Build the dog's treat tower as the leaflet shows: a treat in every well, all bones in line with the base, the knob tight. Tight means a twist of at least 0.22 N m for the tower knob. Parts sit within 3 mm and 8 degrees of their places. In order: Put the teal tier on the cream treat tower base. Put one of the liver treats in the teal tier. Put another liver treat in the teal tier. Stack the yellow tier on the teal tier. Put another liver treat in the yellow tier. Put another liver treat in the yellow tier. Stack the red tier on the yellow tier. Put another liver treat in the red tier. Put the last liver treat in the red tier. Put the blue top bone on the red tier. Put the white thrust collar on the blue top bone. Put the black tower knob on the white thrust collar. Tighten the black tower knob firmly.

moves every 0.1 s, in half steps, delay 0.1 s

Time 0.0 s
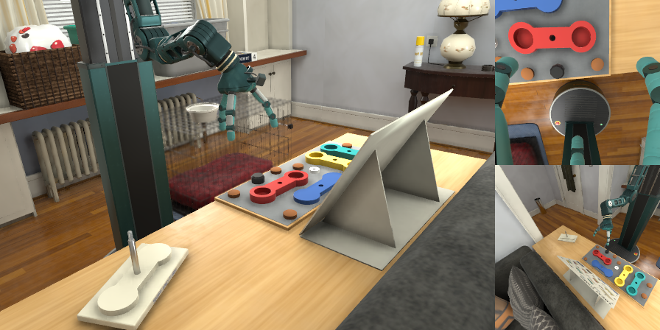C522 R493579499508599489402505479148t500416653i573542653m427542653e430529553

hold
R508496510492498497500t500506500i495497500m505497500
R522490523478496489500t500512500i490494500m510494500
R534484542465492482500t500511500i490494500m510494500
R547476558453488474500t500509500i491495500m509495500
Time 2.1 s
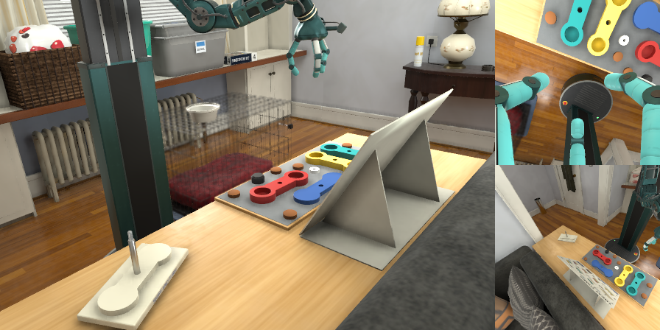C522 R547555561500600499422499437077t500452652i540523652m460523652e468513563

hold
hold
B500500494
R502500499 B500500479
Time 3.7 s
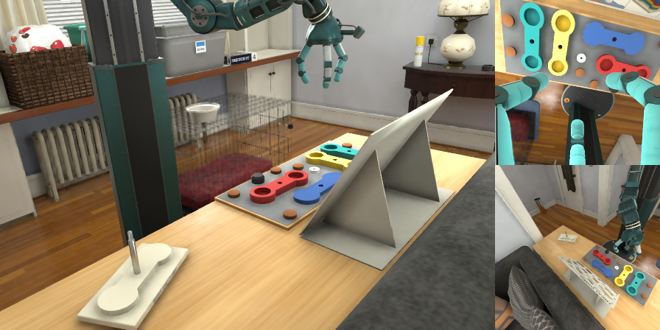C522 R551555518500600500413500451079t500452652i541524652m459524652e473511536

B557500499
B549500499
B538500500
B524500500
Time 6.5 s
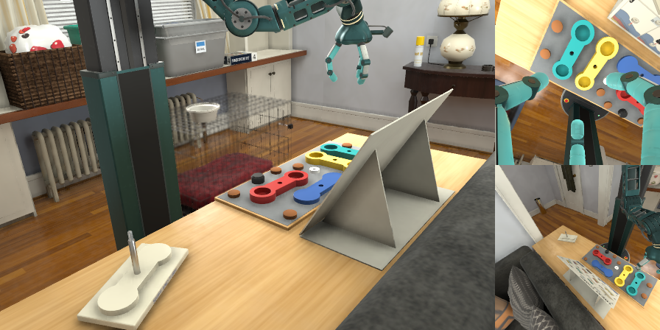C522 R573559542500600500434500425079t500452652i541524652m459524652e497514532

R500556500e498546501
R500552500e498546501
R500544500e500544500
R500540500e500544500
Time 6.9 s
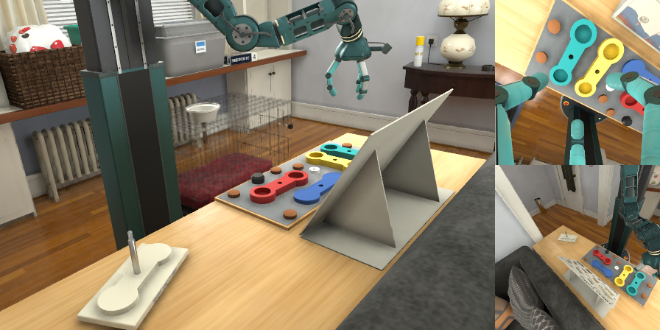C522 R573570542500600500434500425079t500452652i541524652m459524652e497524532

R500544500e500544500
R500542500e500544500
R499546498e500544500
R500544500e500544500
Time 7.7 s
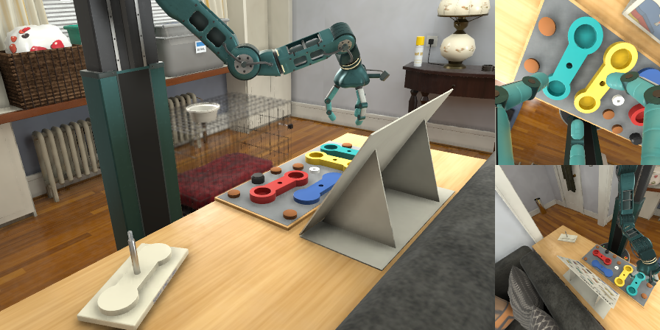C522 R573589542500600500434500425079t500452652i541524652m459524652e497542532

R500542500e500544500
R500540500e500544500
R500534500e500542500
R500524500e502534499
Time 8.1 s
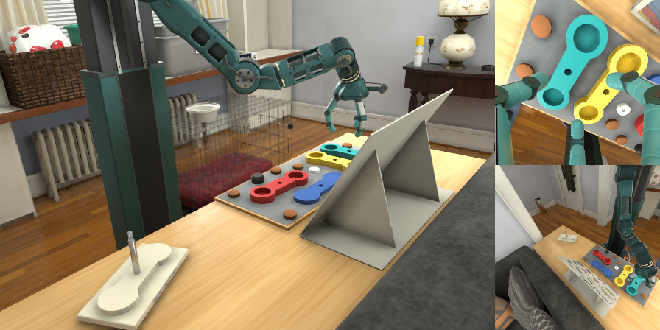C522 R573598542500600500434500425079t500452652i541524652m459524652e497552532

hold
hold
hold
hold
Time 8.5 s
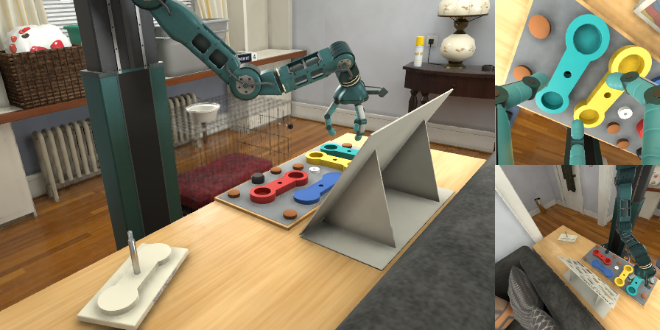C522 R573600542500600500434500425079t500452652i541524652m459524652e497556532

R499502498512500497500
R498502496527502493500
R497504497541502490500
R493504499549500487500
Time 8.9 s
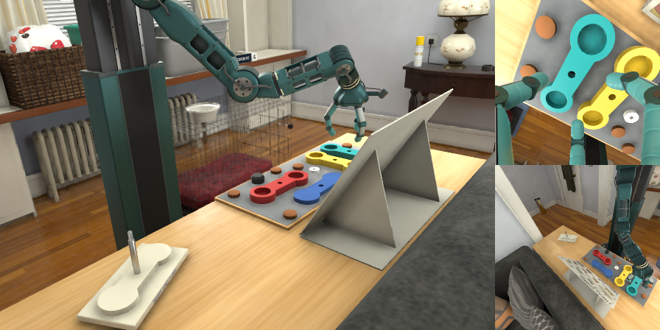C522 R573600543503599513433512427079t500452652i541524652m459524652e496557529

R492504501556498484500
R491504504560500484500
R490502502560506482500
R491500499553510483500
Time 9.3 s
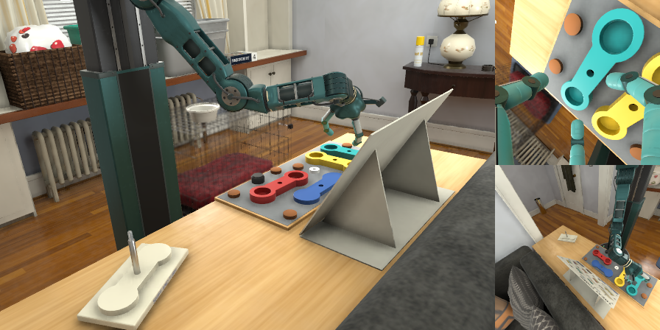C522 R572600544514585551437548439079t500452652i541524652m459524652e489561522

R491502504525510492500
R494506511491506504500
R499518518464500512500
R503526518449492518500
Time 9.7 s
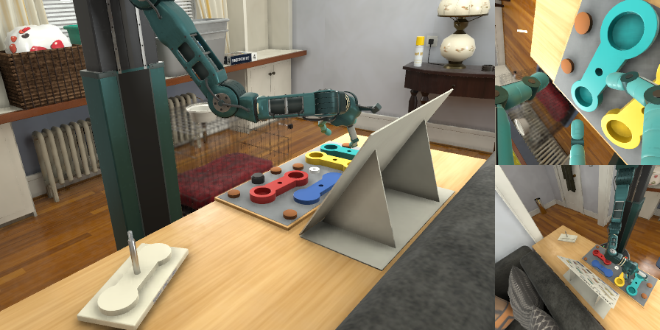C522 R570601545520579558435555447079t500452652i541524652m459524652e484565520

R506526510441490520500
R509522501441492520500
R510514494448496515500
R510510492455498512500
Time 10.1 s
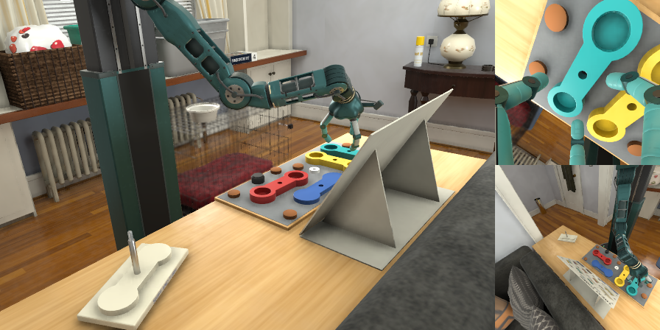C522 R571607546505597522434519428079t500452652i541524652m459524652e490561527

R506512493466498507500
R503514497478498505500
R501510497
R501504497496500500500
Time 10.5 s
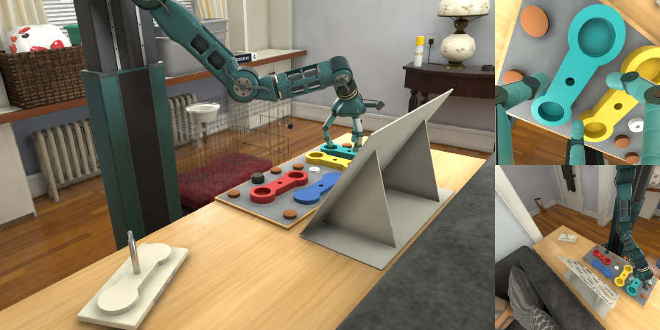C522 R572610544499600500434500425079t500452652i541524652m459524652e495558532

hold
hold
R500522500502502499500
R503542501
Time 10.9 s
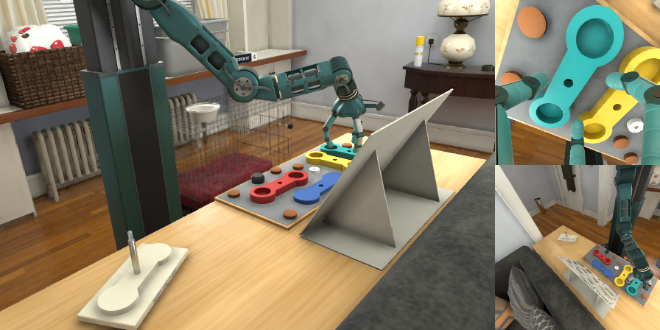C522 R573610544500600500434500425079t500452652i541524652m459524652e495558533

R502544499
R502530499
R500516500
hold
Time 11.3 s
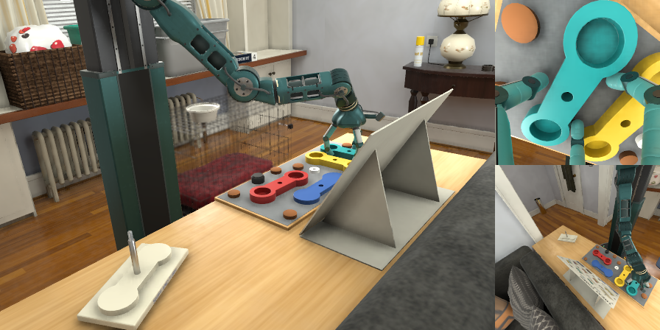C522 R573618544500600500433500426079t500452652i541524652m459524652e495558532

hold
Rt500503500i498499500m502499500
Rt500508500i493496500m507496500
Rt500512500i490494500m510494500
Rt500512500i490494500m510494500
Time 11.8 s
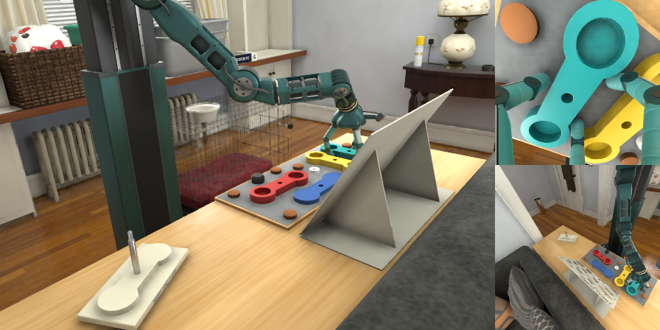C522 R573618544500600500433500426074t500455652i540523652m461523652e495558533

Rt500498500i490494500m510494500
Ri501501500m510494500
Rm511494500
Rt500508499i496498499m501499499
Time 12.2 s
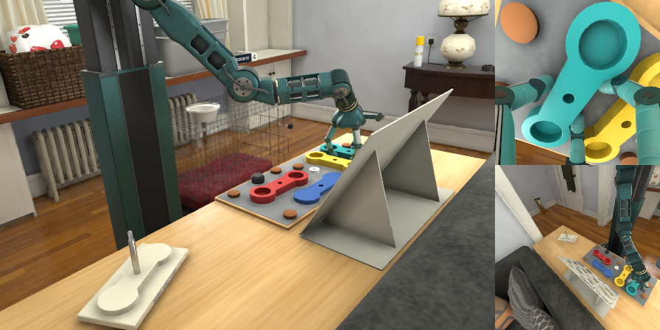C522 R573618544500600500433500426057t500458653i531518652m471517653e495558533

Rt500517497i486492496m506496497
Rt500522494i478487492m513492493
Rt500520494m516490493
Rt500519494i483490493m514490493
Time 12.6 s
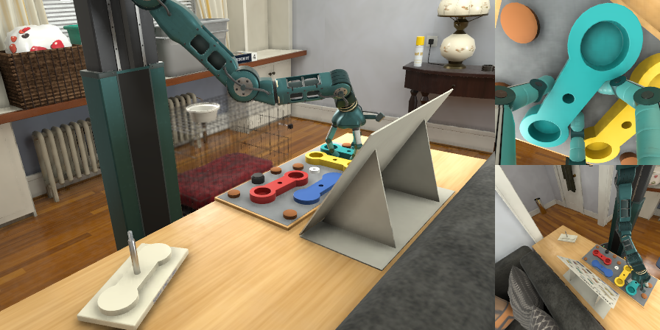C522 R573618544500600500433500426052t500460653i528516651m474515652e495558533

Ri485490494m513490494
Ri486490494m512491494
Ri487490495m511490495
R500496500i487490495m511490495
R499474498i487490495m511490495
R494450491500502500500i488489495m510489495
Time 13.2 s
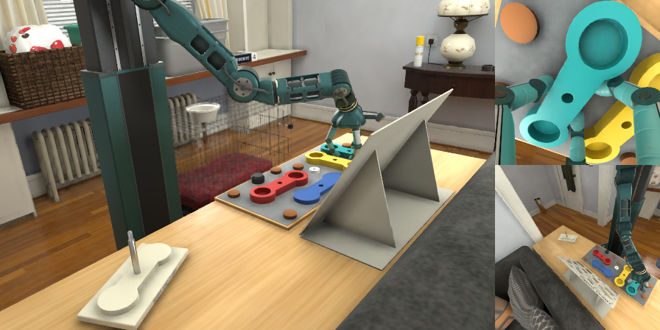C522 R573618544500600500433500426049t500460653i526515651m476514651e495558532

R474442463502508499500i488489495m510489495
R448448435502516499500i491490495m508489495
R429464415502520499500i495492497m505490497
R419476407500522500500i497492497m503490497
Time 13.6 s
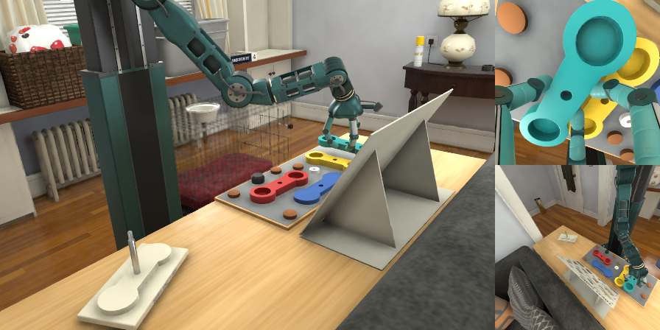C522 R567608537501600501429501430044t500457653i521512650m479512650e490562529

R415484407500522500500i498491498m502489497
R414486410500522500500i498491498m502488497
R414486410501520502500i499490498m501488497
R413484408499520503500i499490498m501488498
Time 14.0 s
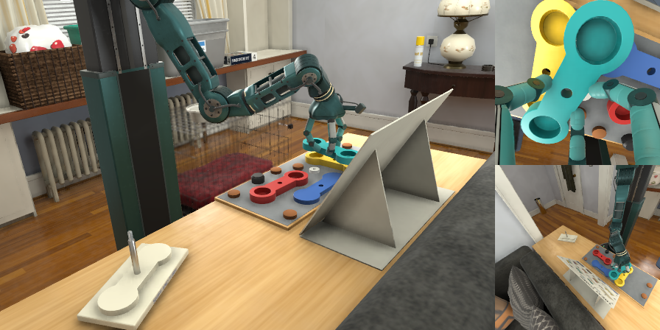C522 R550603517503600501419503442044t500457653i521512650m479512649e475570524

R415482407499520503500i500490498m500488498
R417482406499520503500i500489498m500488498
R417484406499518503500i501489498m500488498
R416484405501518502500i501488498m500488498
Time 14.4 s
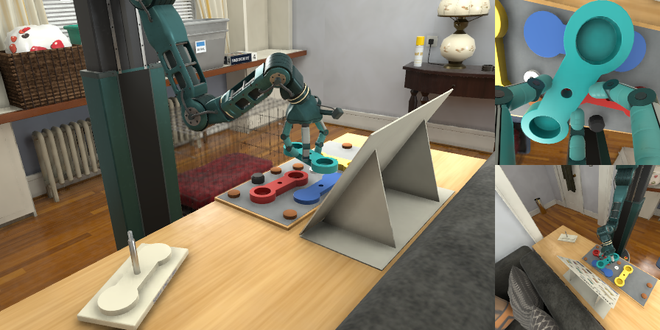C522 R532600498502600501411502455044t500457653i521512650m479512650e464574519

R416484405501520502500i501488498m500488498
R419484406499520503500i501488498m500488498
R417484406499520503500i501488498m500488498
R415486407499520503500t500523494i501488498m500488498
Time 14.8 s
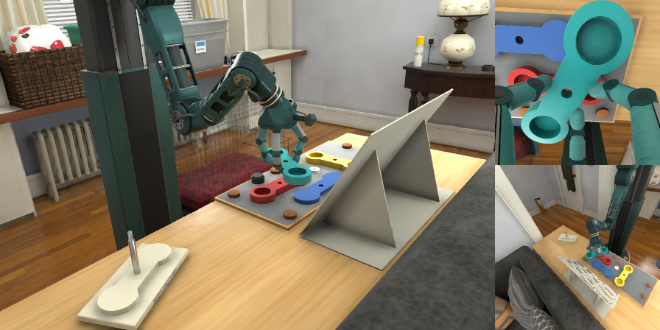C522 R514596478502600501405502468044t500457653i521512649m479512650e458574513

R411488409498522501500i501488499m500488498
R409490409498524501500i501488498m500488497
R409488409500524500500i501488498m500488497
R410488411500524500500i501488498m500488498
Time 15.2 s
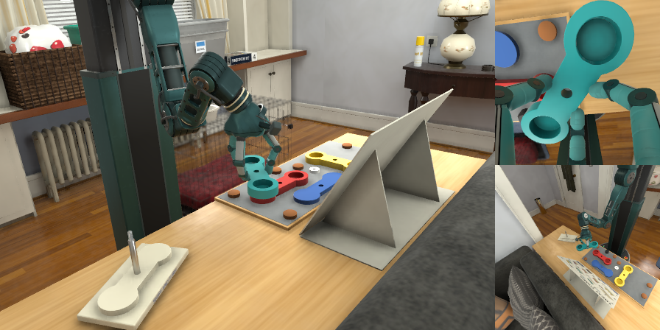C522 R495594459502600500401502483044t500458653i521512650m479512650e453573505

R408488412498524501500i501488498m500488498
R409486414498522501500t500523493i501488498m500488498
R410482416498520501500i502489498m500488498
R410480416499520503500i502489498m500488498
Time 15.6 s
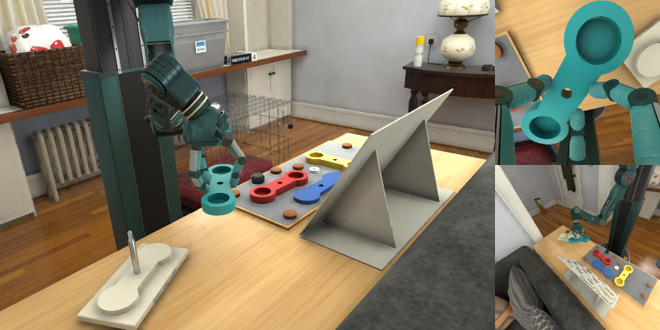C522 R475591441502600500400502501045t500458653i521512649m479512649e446569495

R408478416499518503500i502489498m500488498
R407474419500516500500i502489499m500488498
R405470424500514500500i502489499m500488498
R404468429498514501500i502489499m500488498
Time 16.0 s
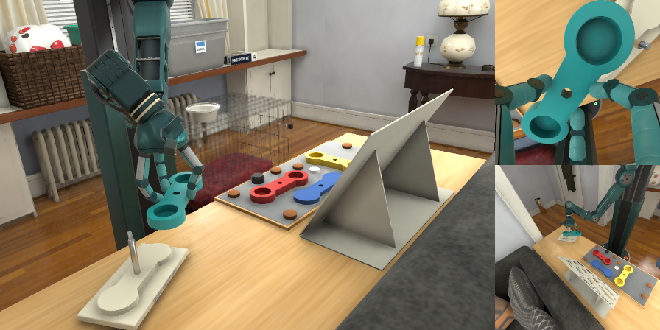C522 R455586423502600500401502514045t500458653i522512649m479512649e438562483

R412472438498512501500i502489499m500488498
R423476449498510501500i502489499m500488498
R445488464499506503500i502489499m500488498
R463498478499504503500i502489499m500488498
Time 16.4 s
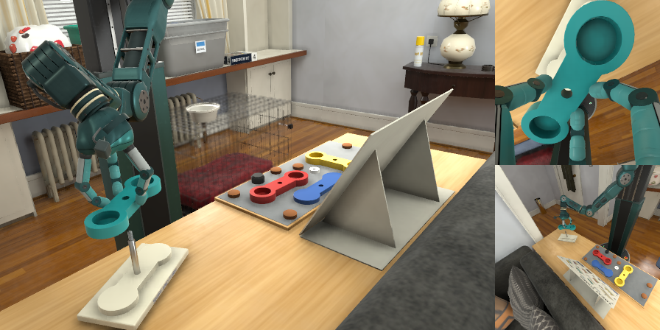C522 R437581410502600500403502523045t500458653i522512649m479512649e428552472

R484502492i502489499m500488498
R495500498i502489499m500488498
Ri502489499m500488498
Ri502489499m500488498
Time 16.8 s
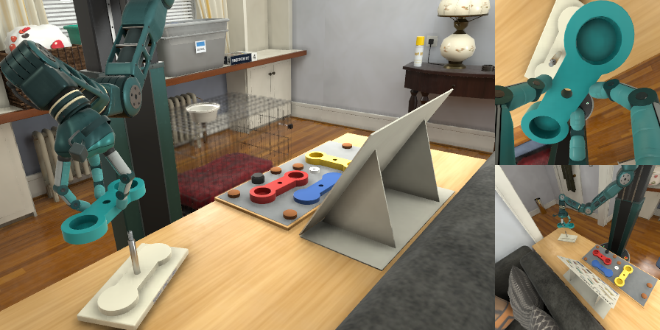C522 R431581407501600500403501524045t500458653i522512649m479512649e426549471

R504502500i502489499m500488498
R518510497500502500500i502489499m500488498
R531520496498504501500i502489499m500488498
R537528496497504499500i502489499m500488498
R535532497497504499500i502489499m500488498
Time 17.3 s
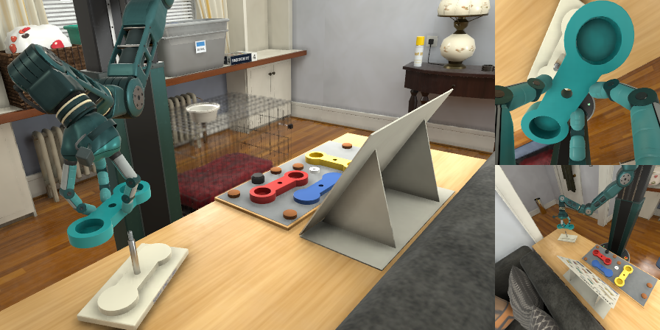C522 R435583406501600499403501526045t500458653i522512649m479512649e428551471

R523538497i502489499m500488498
R508540499i502489498m500488498
R502534499i502489498m500488498
R500524500i502489499m500488498
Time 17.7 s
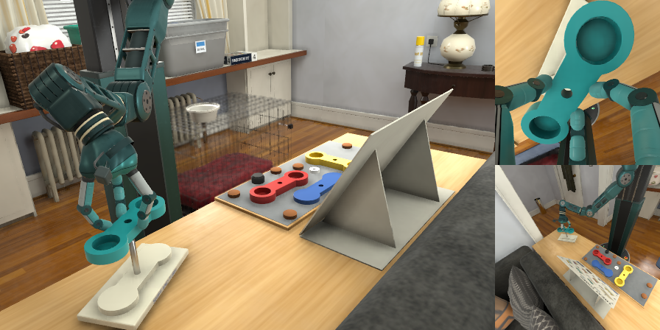C522 R440591405501600498404501528045t500458653i522512649m479512649e431553473

R500518500i502489499m500488498
R500514500i502489499m500488498
R501514502i502489499m500488498
Ri502489499m500488498
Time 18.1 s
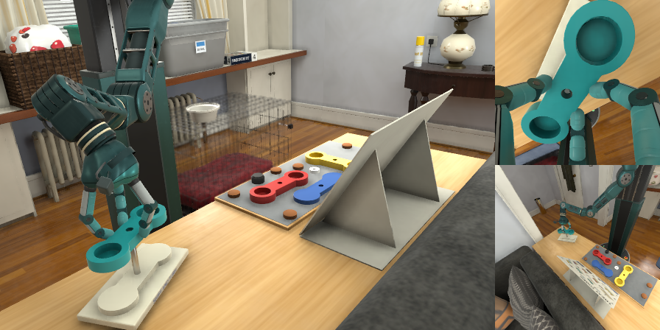C522 R440594405501600498404502527045t500458652i522512649m479512649e431554474

R500512500i502489499m500488498
Ri502489499m500488498
Ri502489499m500488498
Ri502489499m500488498
R500508500i502489499m500488498
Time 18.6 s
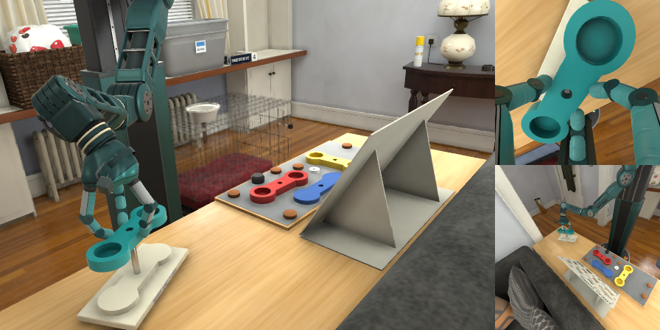C522 R440594405502600497404503527045t500458652i521512649m479512649e430554475

R500506500i502489499m501488498
R500504500i502489499m500488498
R498502501i502489499m501488498
R501500502i502489499m501488498
Ri502489499m500488498
R503500501i502489499m501488498
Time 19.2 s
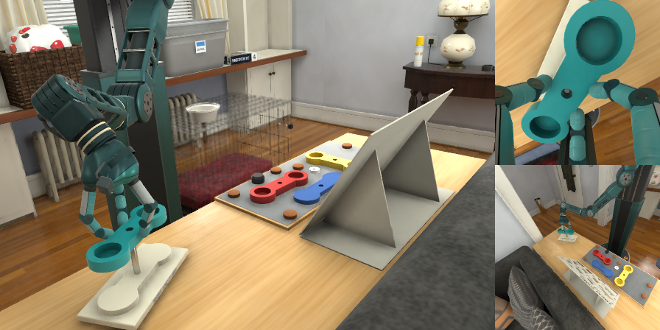C522 R440594405501600498404502528045t500458652i522512649m479512649e431554474

R502498499i502489499m501488498
Ri502489499m501488498
R501496497i502489499m501488498
R498496496i502489499m501488498
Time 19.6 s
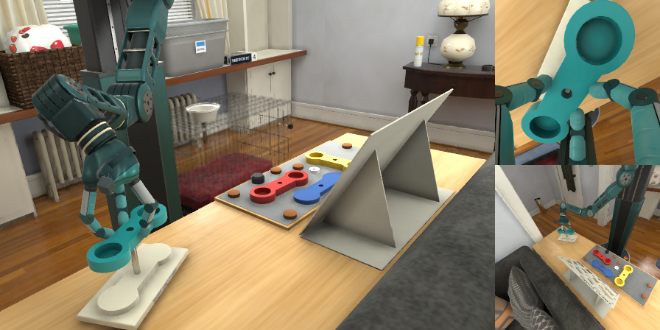C522 R440594405501600498404502528045t500458652i522512649m479512650e431554474

R498500496i502489499m501488497
R498504501i502489499m501488497
R500504500i502489499m501488497
R500504500i502489499m501488498
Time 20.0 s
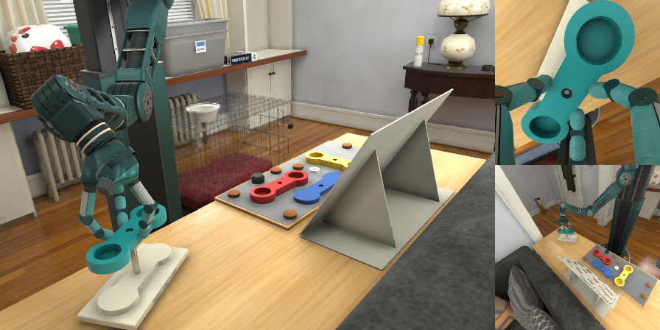C522 R440594405501600498404502528045t500458652i522512649m479512649e431554474

R501504502i502489499m501488498
R499504503i502489499m501488498
R501504502i502489499m501488498
R500504500502500504500i502489499m501488498
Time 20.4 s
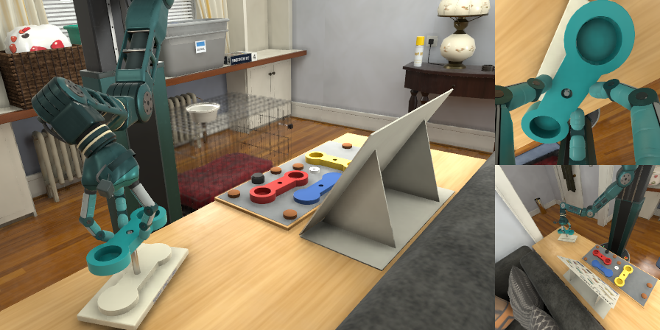C522 R440595405501600498404502528045t500458652i522512649m479512650e431554474

R500504500502500506500i502489499m501488498
R500504500503502507500i502489499m501488498
R501504502503502507500i502489499m501488498
R499504503503502507500i502489499m501488498
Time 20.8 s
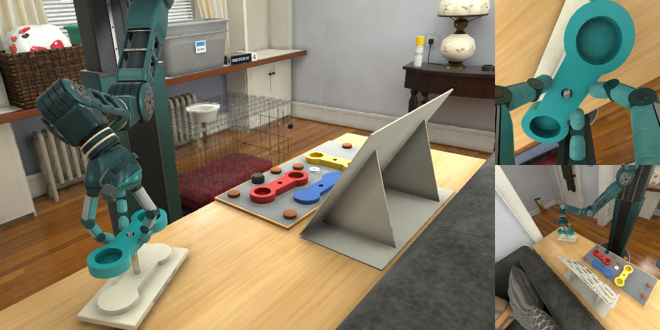C522 R440596405497600500404497528045t500458652i522512649m479512650e432554474

R499504503505500507500i502489499m501488497
R498504501505500507500i502489499m501488497
R498504501504502505500i502489499m501488497
R499502503502502506500i502489499m500488498
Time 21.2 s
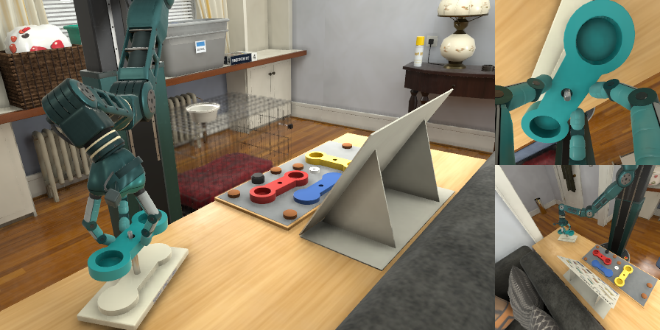C522 R440597405493600502404492529045t500458652i522512649m479512650e433553473

R499502503502502506500i502489499m500488498
R499504503502502506500i502489499m500488498
Ri502489499m501488498
R496504502i502489499m501488498
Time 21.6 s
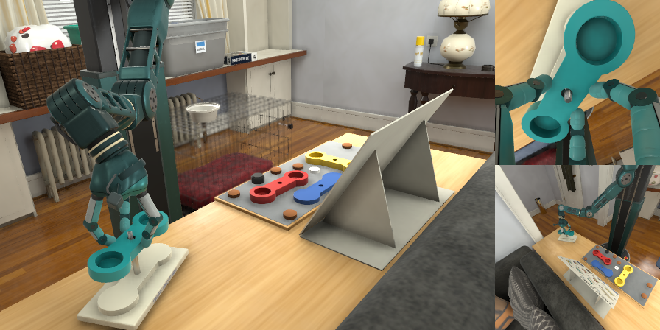C522 R440597405490599504405489530045t500458652i522512649m479512650e434552472

R496506502503502501500i502489499m501488497
R498506501i502489499m501488497
Ri502489499m501488497
R498506501501500502500i502489499m501488497
R498504501i502489499m501488498
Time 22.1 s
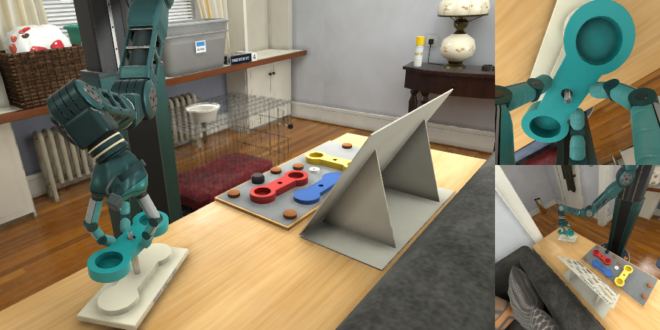C522 R440598404490599504405489530045t500458652i522512649m479512650e434552472

R500500500500500500500i502489499m501488498
Ri502489499m501488498
Ri502489499m501488497
Ri502489499m501488497
Ri502489499m501488497
R500502500i502489498m501488497
R500520500i502489498m501488497
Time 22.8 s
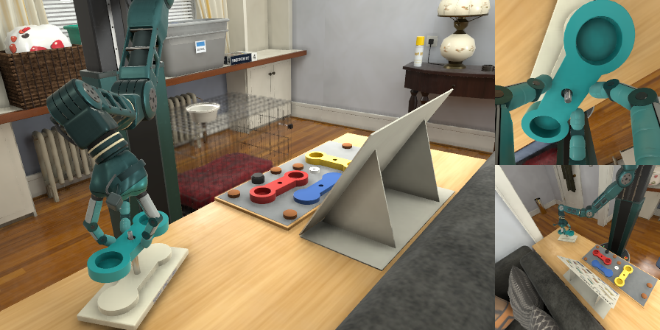C522 R440598405490599504405489530045t500458652i522512650m479512650e434552472

R500544500i502489499m501488497
R500564500i502489499m501488497
R499566498i502489499m501488497
R500550500i502489499m501488497
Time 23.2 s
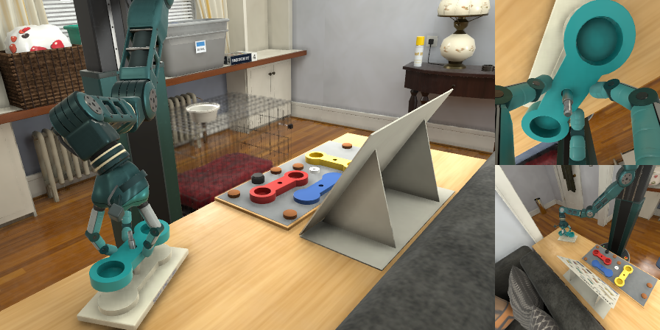C522 R440604405490599503405490531045t500458652i522513649m479512650e434553473

R500532500i502489499m502488497
R500516500i502489499m502488497
Ri502489499m502488497
Ri502489499m502488497
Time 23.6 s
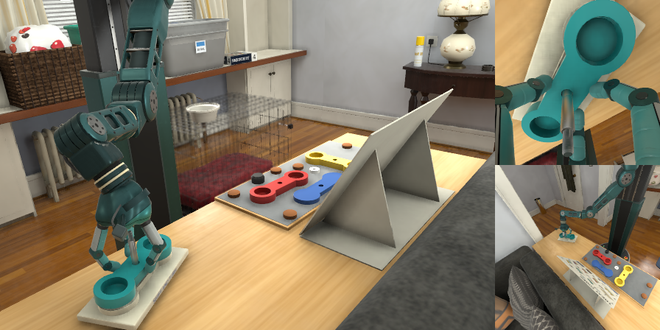C522 R440611404490599503405490530045t500458652i522513649m478512650e434554473

R500506500i502489499m502488497
Ri502489499m502488497
R500506500500498500500i502489499m502488497
R500506500498496496500i502489499m502488497
R498504501498496494500i502489499m502488497
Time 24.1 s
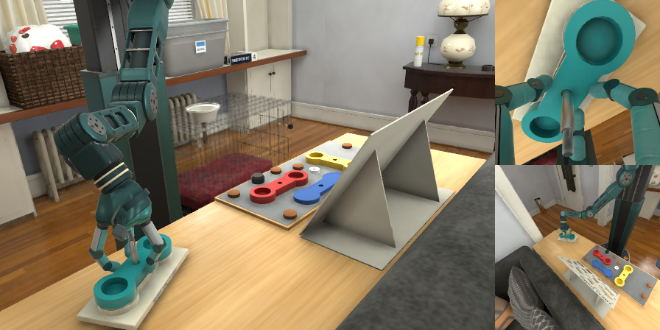C522 R440611405491600503405491530045t500458652i522513649m479512650e434554474

R498504501500496494500i502489499m501488498
R498506501500496494500i502489499m501488498
R498506501498496494500i502489499m501488498
Ri502489499m501488497
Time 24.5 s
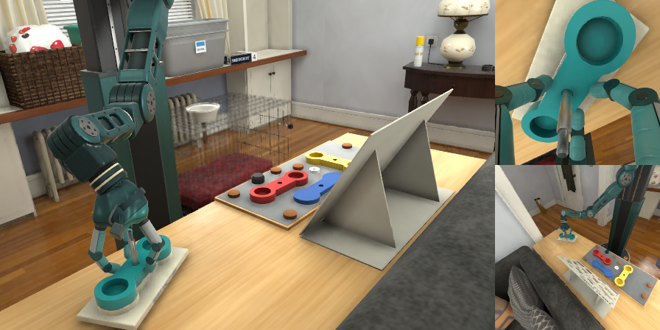C522 R440612404496600501404496528045t500458652i522513649m479512650e432554474

Ri502489499m501488497
Ri502489499m501488497
Ri502489499m501488498
R500500500500500500500i502489499m501488498
Ri502489499m501488498
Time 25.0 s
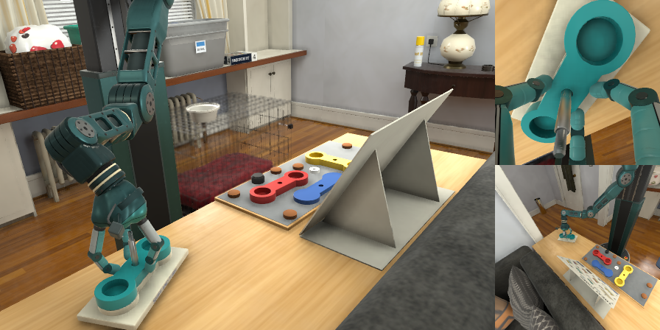C522 R440612404498600500404498527045t500458652i522513650m479512650e432555475

Ri502489499m501488497
Ri502489499m501488497
R500500500500500500500i502489499m501488497
Ri502489499m501488498
Ri502489499m501488498
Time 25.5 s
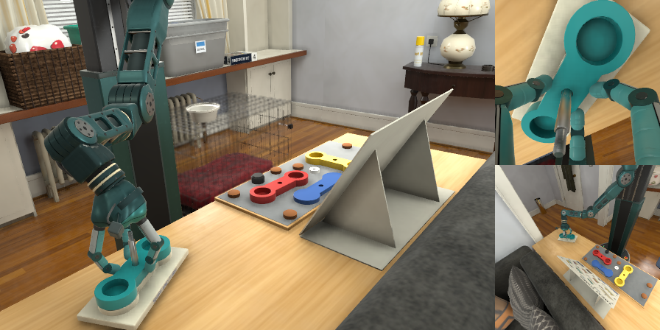C522 R440612404499600499404499527045t500458652i522513650m479512650e432555475

Ri502489499m501488498
Ri502489499m501488497
Rt500513498i500496500m502495499
Rt500501500i500499500m500499500
Rt500499500i501500500m499500500
Rt500499500i502501500m498501500
Rt500499500i503502500m497501500
Rt500499500i503502500m497502500
